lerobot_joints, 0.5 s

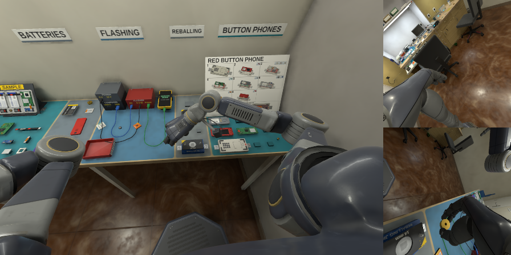R joints 50 68 -88 100 96 -61 -74, 443 -67 82, 33 15 -93, -34 94 3, 18, tips 15 30 124, 24 61 126, 6 63 125, -10 43 56, -22 42 51. L joints 9 74 48 129 -106 -96 3, 113 464 252, 2 1 -100, 77 -64 1, 96, tips 15 12 123, 21 -106 124, 4 -106 125, -13 -107 122, -28 -104 102. Torso joints 557. Base. Head -19 52. Camera 103 -25 591, 59 -20 -78, -32 -95 0
{"right_j1.pos": 50.3, "right_j2.pos": 67.7, "right_j3.pos": -88.4, "right_j4.pos": 100.3, "right_j5.pos": 96.0, "right_j6.pos": -60.8, "right_j7.pos": -74.0, "right_grip.pos": 18, "right_thumb_x.pos": 14.8, "right_thumb_y.pos": 29.5, "right_thumb_z.pos": 124.1, "right_index_x.pos": 23.7, "right_index_y.pos": 61.1, "right_index_z.pos": 125.8, "right_middle_x.pos": 6.3, "right_middle_y.pos": 63.0, "right_middle_z.pos": 124.7, "right_ring_x.pos": -10.2, "right_ring_y.pos": 42.8, "right_ring_z.pos": 55.6, "right_little_x.pos": -21.8, "right_little_y.pos": 41.8, "right_little_z.pos": 51.1, "left_j1.pos": 8.8, "left_j2.pos": 74.1, "left_j3.pos": 48.2, "left_j4.pos": 128.6, "left_j5.pos": -105.7, "left_j6.pos": -95.7, "left_j7.pos": 3.5, "left_grip.pos": 100, "left_thumb_x.pos": 15.0, "left_thumb_y.pos": 12.0, "left_thumb_z.pos": 123.1, "left_index_x.pos": 21.1, "left_index_y.pos": -105.7, "left_index_z.pos": 124.2, "left_middle_x.pos": 4.0, "left_middle_y.pos": -106.2, "left_middle_z.pos": 125.3, "left_ring_x.pos": -12.5, "left_ring_y.pos": -106.9, "left_ring_z.pos": 121.5, "left_little_x.pos": -28.1, "left_little_y.pos": -104.4, "left_little_z.pos": 102.2, "t1.pos": 556.6, "forward.pos": 0.0, "left.pos": 0.0, "turn_left.pos": 0.0, "pan.pos": -18.9, "tilt.pos": 51.6}

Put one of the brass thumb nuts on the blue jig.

{"right_j1.pos": 43.6, "right_j2.pos": 71.5, "right_j3.pos": -88.3, "right_j4.pos": 83.2, "right_j5.pos": 108.7, "right_j6.pos": -78.2, "right_j7.pos": -75.4, "right_grip.pos": 2, "right_thumb_x.pos": 16.8, "right_thumb_y.pos": 45.4, "right_thumb_z.pos": 119.0, "right_index_x.pos": 22.1, "right_index_y.pos": 52.2, "right_index_z.pos": 122.6, "right_middle_x.pos": 6.1, "right_middle_y.pos": 56.0, "right_middle_z.pos": 121.7, "right_ring_x.pos": -10.6, "right_ring_y.pos": 42.4, "right_ring_z.pos": 55.9, "right_little_x.pos": -21.2, "right_little_y.pos": 40.9, "right_little_z.pos": 51.9, "left_j1.pos": 8.9, "left_j2.pos": 74.1, "left_j3.pos": 48.3, "left_j4.pos": 128.8, "left_j5.pos": -105.6, "left_j6.pos": -95.6, "left_j7.pos": 3.3, "left_grip.pos": 100, "left_thumb_x.pos": 15.0, "left_thumb_y.pos": 12.0, "left_thumb_z.pos": 123.1, "left_index_x.pos": 21.1, "left_index_y.pos": -105.7, "left_index_z.pos": 124.2, "left_middle_x.pos": 4.0, "left_middle_y.pos": -106.2, "left_middle_z.pos": 125.3, "left_ring_x.pos": -12.5, "left_ring_y.pos": -106.9, "left_ring_z.pos": 121.5, "left_little_x.pos": -28.1, "left_little_y.pos": -104.4, "left_little_z.pos": 102.2, "t1.pos": 557.1, "forward.pos": -0.1, "left.pos": -0.1, "turn_left.pos": 0.0, "pan.pos": -18.8, "tilt.pos": 51.6}
